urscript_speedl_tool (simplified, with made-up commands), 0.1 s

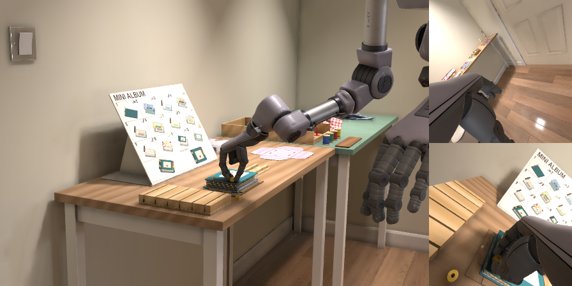R 54 390 1528, -4 100 2, -86 -4 50, 8, tips 14 34 124, 21 57 125, 5 56 124, -12 42 56, -28 39 51. L 241 200 665, 0 100 0, 88 0 48, 96, tips 15 12 123, 26 -105 124, 5 -106 125, -16 -106 122, -40 -102 103. Base. Camera 439, 0 19 98, 100 -1 0

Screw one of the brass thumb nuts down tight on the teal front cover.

right: speedl(in_tool([-0.002, 0.001, 0.004, 0.00, -0.09, 2.20]), a=5)
right: rq_move(255)
right: set_thumb([0.014, 0.008, 0.009])
right: set_index([0.000, 0.000, 0.000])
right: set_middle([0.000, 0.000, 0.000])
right: set_ring([0.000, 0.000, 0.000])
right: set_little([-0.003, 0.013, -0.008])
left: speedl(in_tool([0.000, 0.000, 0.000, 0.00, 0.00, 0.00]), a=5)
left: rq_move(0)
left: set_thumb([0.000, 0.000, 0.000])
left: set_index([0.000, 0.000, 0.000])
left: set_middle([0.000, 0.000, 0.000])
left: set_ring([0.000, 0.000, 0.000])
left: set_little([0.000, 0.000, 0.000])
set_base([0.000, 0.000, 0.00])
